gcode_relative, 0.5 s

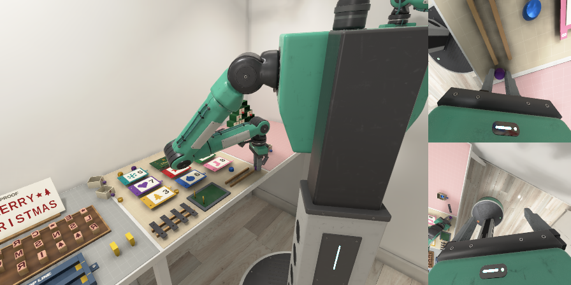R 492 -304 1244, 0 0 -100, 0 -100 0, 110. L 308 215 787, 0 1 -100, 91 42 0, 25. Base. Camera -631 201 1366, 88 20 -43, 20 -98 -6

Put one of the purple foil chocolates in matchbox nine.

T2 G91 G1 X-1.6 Y4.5 Z36.8 A0.0 B0.1 C-0.5 S22.9
